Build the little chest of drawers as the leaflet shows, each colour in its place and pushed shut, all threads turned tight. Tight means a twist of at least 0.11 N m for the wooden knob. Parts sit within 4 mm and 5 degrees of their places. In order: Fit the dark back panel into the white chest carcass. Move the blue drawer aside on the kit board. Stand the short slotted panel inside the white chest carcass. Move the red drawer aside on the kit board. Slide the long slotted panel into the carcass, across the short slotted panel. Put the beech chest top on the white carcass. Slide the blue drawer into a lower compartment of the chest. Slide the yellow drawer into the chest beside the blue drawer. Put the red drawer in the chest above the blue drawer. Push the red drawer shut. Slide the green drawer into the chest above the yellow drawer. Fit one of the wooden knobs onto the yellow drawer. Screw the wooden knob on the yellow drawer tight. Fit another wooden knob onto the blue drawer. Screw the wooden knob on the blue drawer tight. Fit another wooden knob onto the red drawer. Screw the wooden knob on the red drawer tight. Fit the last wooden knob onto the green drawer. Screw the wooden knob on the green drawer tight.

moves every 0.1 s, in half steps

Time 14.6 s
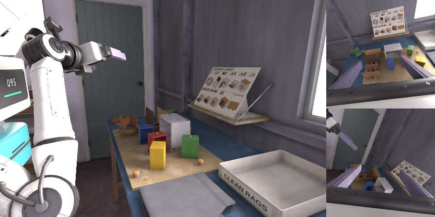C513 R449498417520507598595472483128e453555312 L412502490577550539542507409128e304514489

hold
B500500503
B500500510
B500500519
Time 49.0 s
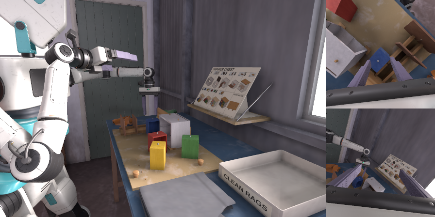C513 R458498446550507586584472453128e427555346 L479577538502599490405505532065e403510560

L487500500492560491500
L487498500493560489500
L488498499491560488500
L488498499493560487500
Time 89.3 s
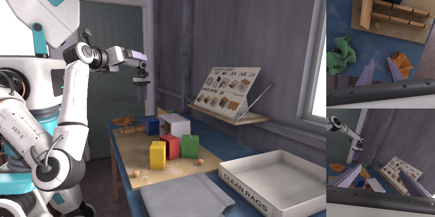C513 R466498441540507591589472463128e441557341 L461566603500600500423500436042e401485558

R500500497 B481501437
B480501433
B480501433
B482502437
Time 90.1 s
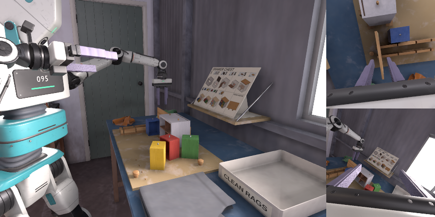C513 R450498409567507574572472437128e392557322 L498566564500600500407500464042e428485539

R502500504 L499502504
hold
hold
hold
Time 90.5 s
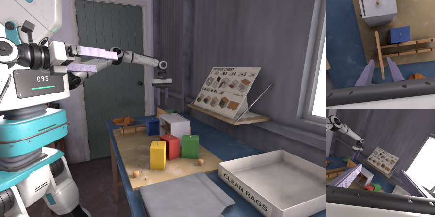C513 R450498410567507574572472437128e392557322 L498566565500600500407500464042e428485540

L500514500
L502530501
L503550500
L503558500
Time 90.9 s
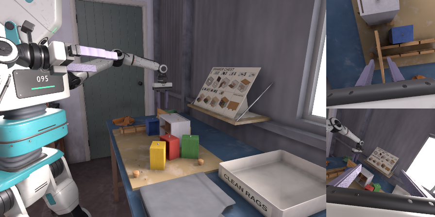C513 R450498410567507574572472437128e392557322 L498574565500600500407500464042e429488540

L502546501
L500524500500500500460
L501510498500500500460
L501504498500500500460
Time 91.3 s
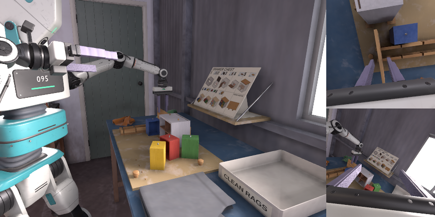C513 R450498410567507574572472437128e392557322 L498579565500600500407500464032e430491540

L500502500
L500502500500500500478
hold
hold
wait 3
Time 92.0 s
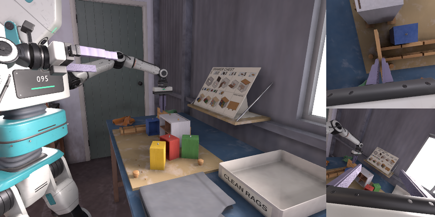C513 R450498410567507574572472437128e392557322 L498579565500600500407500464008e430491540

Le493512512
Le488520519
Le488522519
Le489520517
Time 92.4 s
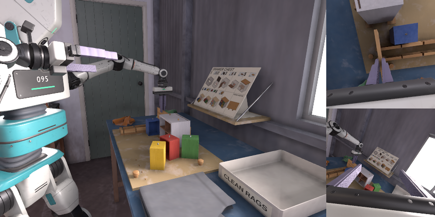C513 R450498410567507574572472437128e392557322 L498579565500600500407500464008e428494543

L500502500e490520515
Le490524515
Le492524514
L500498500
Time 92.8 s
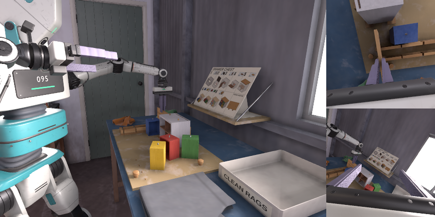C513 R450498410567507574572472437128e392557322 L498579565500600500407500464008e426499546

L500492500
L500478500
L500460500
L510444497501500496500
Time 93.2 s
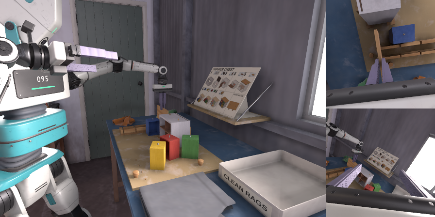C513 R450498410567507574572472437128e392557322 L498573565500600500407500464008e426498547

L523432493504500488500
L538426487509500479500
L553424478513502467500
L553432465515500458500
